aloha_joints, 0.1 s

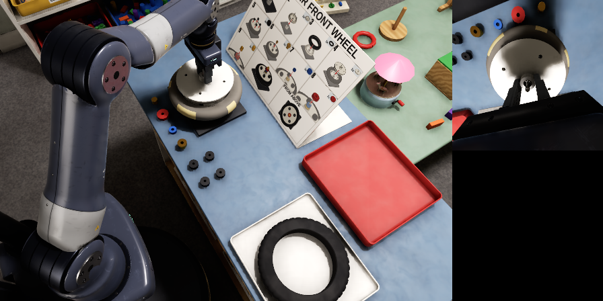R joints -33 44 62 0 74 33, 517 297 123, -1 0 -100, 0 100 0, 29. Torso joints 412. Base. Camera 249 -266 843, 24 41 -88, 86 -51 0
[-0.574, 0.767, 1.088, 0.002, 1.292, 0.572, 0.27, 0.412, 0.000, 0.000, 0.000]

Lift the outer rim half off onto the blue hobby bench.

[-0.575, 0.741, 1.041, 0.002, 1.368, 0.573, 0.00, 0.412, 0.000, 0.000, 0.000]
